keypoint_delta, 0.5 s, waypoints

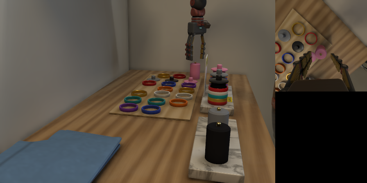R 312 239 1530, 0 100 0, 87 0 49, 73. Base. Camera 372, 0 27 96, 100 1 0

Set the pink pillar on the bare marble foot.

R499565499 B500500500
